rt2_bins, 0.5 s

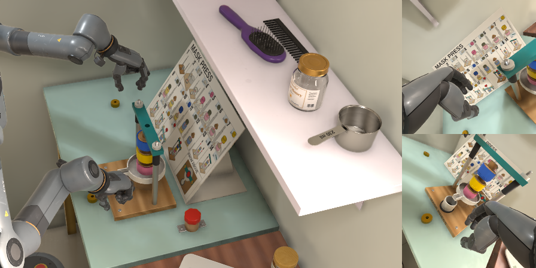R 359 -140 81, 0 0 -100, 91 42 0, 29, tips 16 24 123, 26 70 125, 6 69 124, -13 40 67. L 482 167 214, 0 -1 -100, -100 0 0, 38, tips 17 -18 124, 26 -73 125, 6 -73 125, -13 -40 67. Base. Camera 139 -1202 1350, 29 67 -68, 94 -32 8

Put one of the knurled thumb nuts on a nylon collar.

0 128 128 128 128 128 128 179 128 128 128 128 128 128 128 128 128 128 128 128 125 196 66 129 129 197 155 128 128 128 128 128 128 128 128 128 128 128 128 128 128 128
